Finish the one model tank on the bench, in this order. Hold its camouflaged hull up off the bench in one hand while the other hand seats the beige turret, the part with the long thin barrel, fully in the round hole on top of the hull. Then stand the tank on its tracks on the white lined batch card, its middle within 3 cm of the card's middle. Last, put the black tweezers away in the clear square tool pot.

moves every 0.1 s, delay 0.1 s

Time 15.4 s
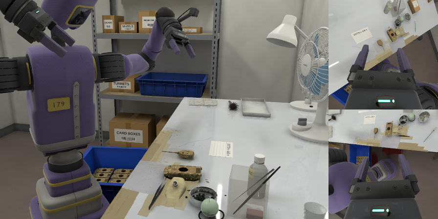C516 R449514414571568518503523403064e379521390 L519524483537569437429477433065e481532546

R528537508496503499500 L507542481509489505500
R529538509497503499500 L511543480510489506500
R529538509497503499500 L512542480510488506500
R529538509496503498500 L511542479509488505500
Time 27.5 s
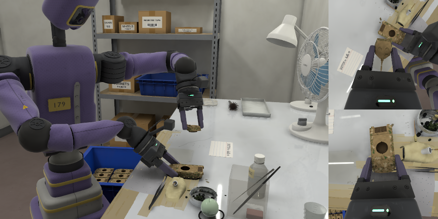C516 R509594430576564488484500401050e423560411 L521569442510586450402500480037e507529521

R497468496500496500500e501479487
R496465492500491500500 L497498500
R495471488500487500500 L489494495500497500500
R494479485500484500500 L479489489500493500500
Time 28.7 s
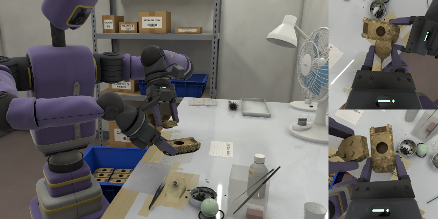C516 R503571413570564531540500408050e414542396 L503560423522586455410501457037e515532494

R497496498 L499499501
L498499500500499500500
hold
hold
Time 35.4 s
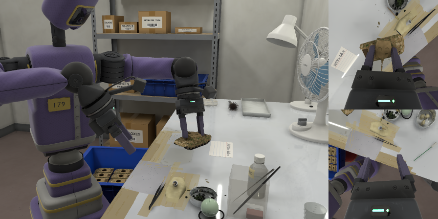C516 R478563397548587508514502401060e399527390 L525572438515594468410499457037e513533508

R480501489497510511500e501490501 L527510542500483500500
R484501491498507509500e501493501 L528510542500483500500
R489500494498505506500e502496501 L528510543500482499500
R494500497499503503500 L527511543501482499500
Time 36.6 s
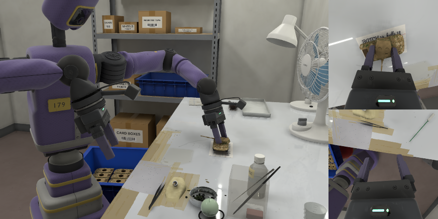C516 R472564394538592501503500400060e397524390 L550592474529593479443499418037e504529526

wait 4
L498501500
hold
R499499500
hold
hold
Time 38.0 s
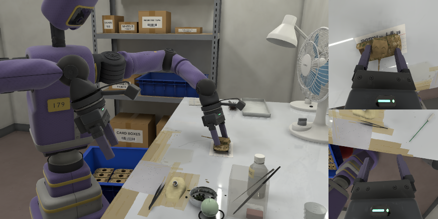C516 R472564394538592501503500400060e398524390 L549592474529593479443500418054e504529526

L496490502
L493478502500501501496
R498499500500500500500 L487470497500503500500
L481469488500505500500
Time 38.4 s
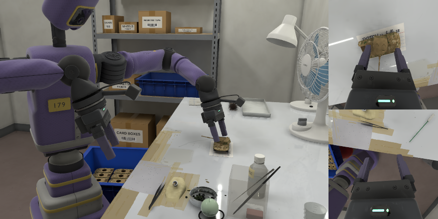C516 R472564394538593501503500400060e398524390 L548586474528594479442500419050e501527529

R498500501 L476482474500509500500
L473496462500513500495
L472503457500514501500
L471504457500514501500
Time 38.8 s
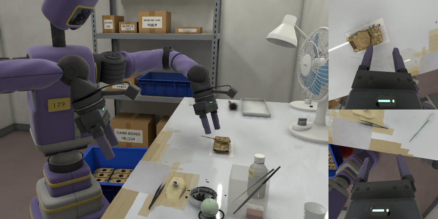C516 R472564394538593501503500400060e398524390 L536580459524594475428500430045e505529524

L470503457499514500500
L470503457499514500495
L471503457500515500500
L471504458500515500500e512513460
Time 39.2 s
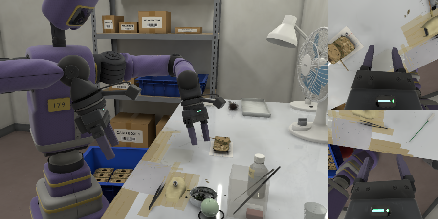C516 R472564394538593501503500400060e398524390 L523582440518594471415500447040e512535510

L471504458500514500500e509511459
L471503458500514500495e506511456
L470503458499514500500e503510455
L471503458499514500500
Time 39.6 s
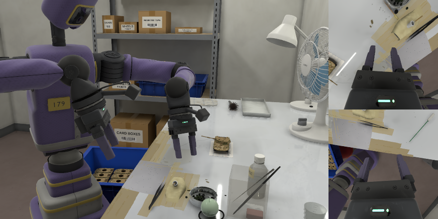C516 R472564394538593501503500400060e398524390 L512584423512594468407500464035e515539492

L471503458500514500500
L471503459500514500496
L472503460499514500500
L474503462499513500500
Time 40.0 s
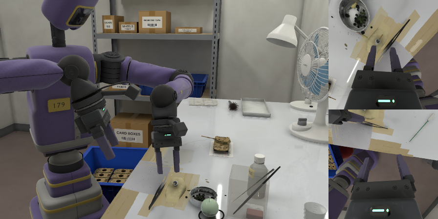C516 R472564394538593501503500400060e398524390 L498586403504594466401500488031e511543473

L479502470499510500500
L484501479499507500500
L492499490
L498499498
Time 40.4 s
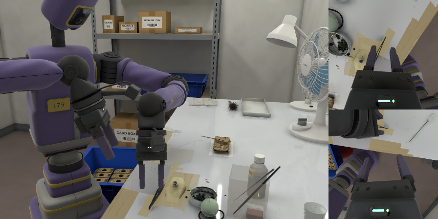C516 R472564393538593501503500400060e398524390 L491587393500594466400500499031e507544463

R499499501 L499499501
hold
L500500501
L501507499
L501514498500501500500
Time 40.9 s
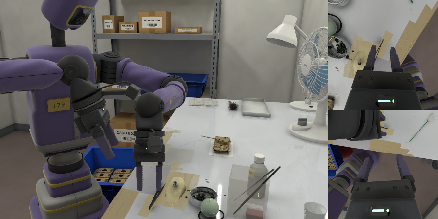C516 R472564394538593501503500400060e398524390 L492589392500594466400500499031e507544463

L500516498
L500515499
L500513500500500499500
L499510501
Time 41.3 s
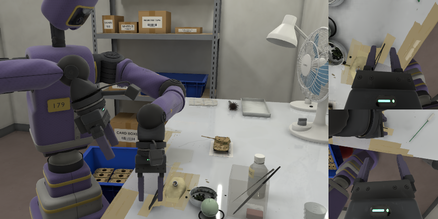C516 R472564393538593501503500400060e398524390 L492595391500594466400500500031e505547462

L499505501
hold
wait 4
L500499502
hold
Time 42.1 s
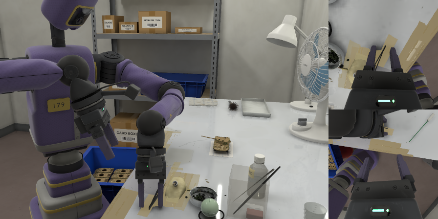C516 R472564393538593501503500400060e398524390 L492597391500594466400500499031e505548462

hold
hold
L499499501500500500495
hold
L499499501500500500495
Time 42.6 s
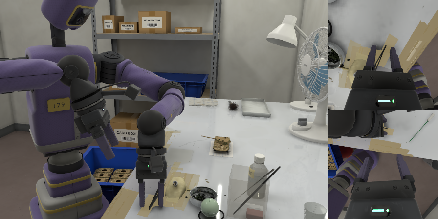C516 R472564394538593501503500400060e398524390 L493597391500594466400500499026e505548463

hold
L499499501500500500495
hold
L499499501500500500495
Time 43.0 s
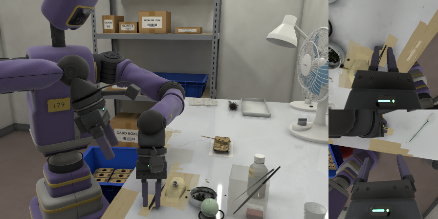C516 R472564393538593501503500400060e398524390 L493597391500594466400500499017e505548463

hold
L499499501500500500496
hold
L499499501500500500497
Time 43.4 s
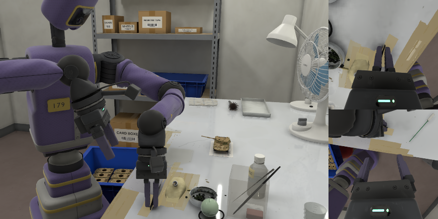C516 R472564393538593501503500400060e398524390 L493597391500594466400500499006e505548462

hold
hold
hold
hold
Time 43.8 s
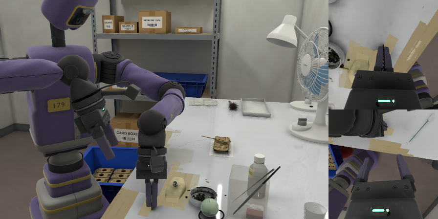C516 R472564393538593501503500400060e398524390 L493597391500594466400500499001e505548462

hold
L499487501
L499473501499500499500
L502461500498499498500
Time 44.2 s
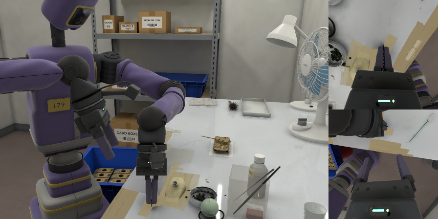C516 R472564393538593501503500400060e398524390 L493589391501594465400501499001e506546463

L506456499496497498500
L512462498492494496500
L518473497489491493500
L520481497488490492500
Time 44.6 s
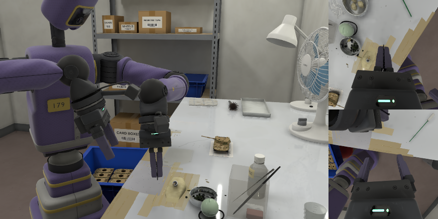C516 R472564394538593501503500400060e398524390 L499575390512588454401508488001e509540465

L520484497487490492500
L520486497487490492500
L520487497487490492500e503497507
L520486497487490492500e502498505
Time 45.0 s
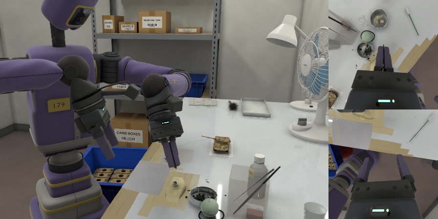C516 R472564394538593501503500400060e398524390 L508569388528577442405514473001e511539470

L520486498487490492500
L520487499487490492500
L520486499488489492500
L520485498488489492500
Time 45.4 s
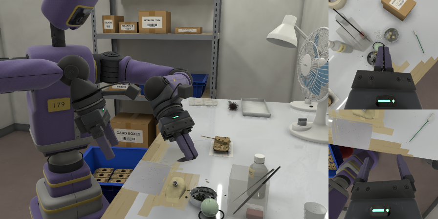C516 R472564394538593501503500400060e398524390 L519563387548558434414518453001e511539472

L519485498487490492500
L519485499487490491500
L520485499487490491500
L520486499487490492500
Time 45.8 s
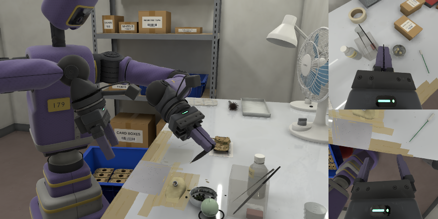C516 R472564394538593501503500400060e398524390 L528556386564537433424517437001e511541472

L519486500487490492500
L519485500487490492500
L519485500488490492500
L518485500488490492500
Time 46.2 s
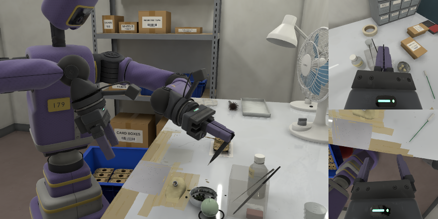C516 R472564394538593501503500400060e398524390 L536551385576519438435512425001e510543471

L518485500487490492500
L518486501487490492500
L516487501489490493500
L512489501491493494500
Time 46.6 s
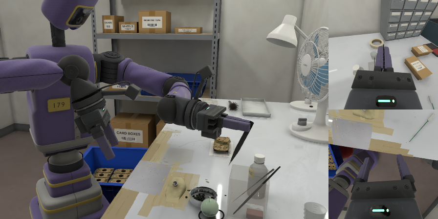C516 R472564393538593501503500400060e398524390 L546545385586498450450503414001e508545466

L507492502494495496500
L503496502497497498500
hold
hold
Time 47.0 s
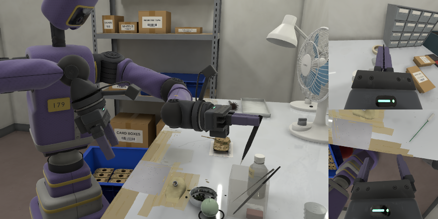C516 R472564394538593501503500400060e398524390 L547543385588493453453501412001e507546464

hold
hold
L498498501
hold
L498498501
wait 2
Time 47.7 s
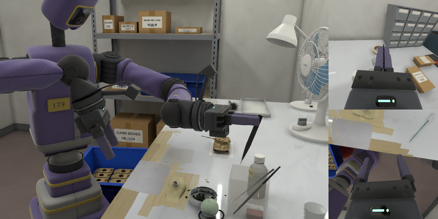C516 R472564394538593501503500400060e398524390 L547543385588493453453501412001e507546464

L498512499
L498526498
L499534499
L499538500499501500500
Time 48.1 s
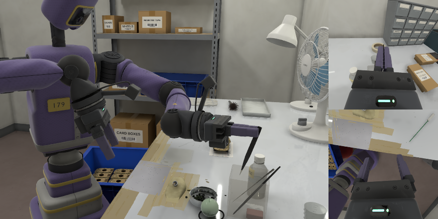C516 R472564393538593501503500400060e398524390 L547555384588493453452500412001e505550463

L498536501
L498530501
L498523501
L498516502
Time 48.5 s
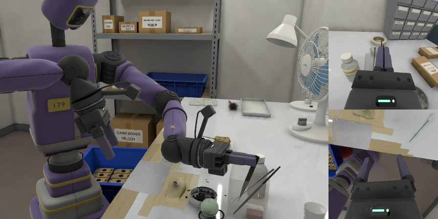C516 R472564393538593501503500400060e398524390 L547568384587493452452500412001e501556461

L498507502
hold
hold
hold
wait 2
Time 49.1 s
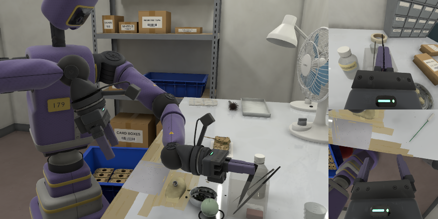C516 R472564394538593501503500400060e398524390 L547570384587493452452500412001e500557461

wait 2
L499498502500500500517
hold
L498498501
hold
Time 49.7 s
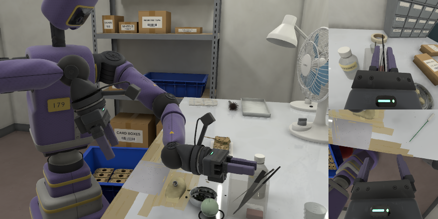C516 R472564394538593501503500400060e398524390 L547569384587493452452500412018e500557461

L497493502
L494485504
L490477509500500500506
L486471515e512489512
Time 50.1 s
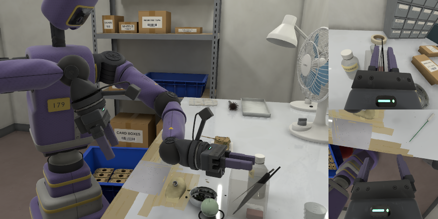C516 R472564393538593501503500400060e398524390 L545564386587493452452500412024e503555464

L483470520500499500511
L481473523
L483478522500500499505
L488484518
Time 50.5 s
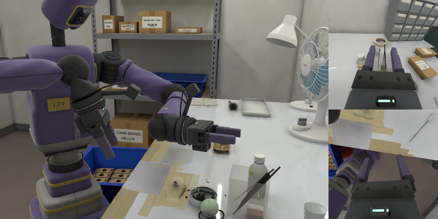C516 R472564394538593501503500400060e398523390 L537552396587493452452500412040e509551473

L492490511
hold
L498498501
hold
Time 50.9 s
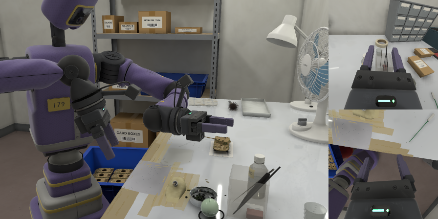C516 R472564394538593501503500400060e398524390 L536550398588493452452500412040e509550475

hold
hold
L499499501
hold
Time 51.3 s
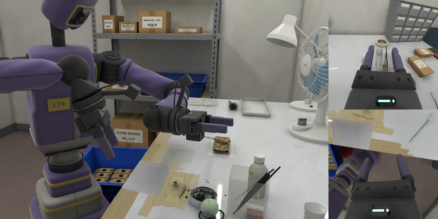C516 R472564394538593501503500400060e398523390 L536550398588493452452500412040e509550475

hold
hold
hold
hold
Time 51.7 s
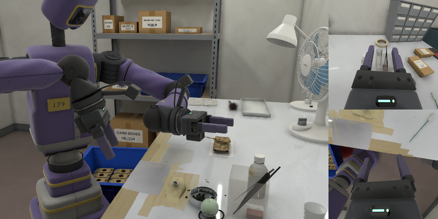C516 R472564394538593501503500400060e398523390 L536550398588493452452500412040e509550475

done
